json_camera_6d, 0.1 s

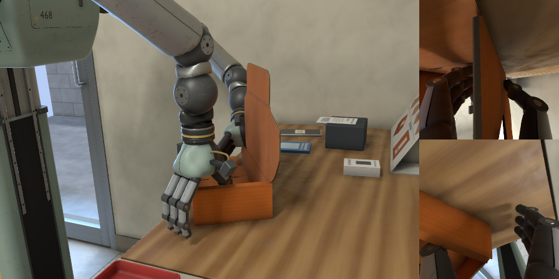R -14 143 744, 4 96 27, -74 21 -64, 100, tips 0 -62 144, 23 56 147, 0 56 147, -23 56 147. L 76 67 968, -7 76 -64, 96 -12 -24, 53, tips 0 35 145, 23 -35 146, 0 -36 146, -23 -36 146. Base. Camera 1135, -5 -96 -28
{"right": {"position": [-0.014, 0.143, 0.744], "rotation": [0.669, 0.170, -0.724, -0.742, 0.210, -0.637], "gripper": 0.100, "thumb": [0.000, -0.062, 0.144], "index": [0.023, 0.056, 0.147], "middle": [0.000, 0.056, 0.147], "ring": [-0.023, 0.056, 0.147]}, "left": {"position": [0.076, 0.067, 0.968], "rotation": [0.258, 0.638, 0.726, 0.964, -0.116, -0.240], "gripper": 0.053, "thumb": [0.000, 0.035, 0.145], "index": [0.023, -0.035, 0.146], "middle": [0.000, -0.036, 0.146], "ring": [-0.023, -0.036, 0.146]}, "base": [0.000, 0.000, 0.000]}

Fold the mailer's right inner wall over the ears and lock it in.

{"right": {"position": [-0.005, 0.145, 0.736], "rotation": [0.806, 0.128, -0.578, -0.590, 0.246, -0.769], "gripper": 0.096, "thumb": [0.000, -0.061, 0.145], "index": [0.023, 0.051, 0.147], "middle": [0.000, 0.052, 0.147], "ring": [-0.023, 0.051, 0.147]}, "left": {"position": [0.071, 0.082, 0.974], "rotation": [0.272, 0.627, 0.730, 0.960, -0.123, -0.252], "gripper": 0.037, "thumb": [0.000, 0.026, 0.144], "index": [0.023, -0.043, 0.148], "middle": [0.000, -0.036, 0.147], "ring": [-0.023, -0.036, 0.147]}, "base": [0.000, 0.000, 0.000]}
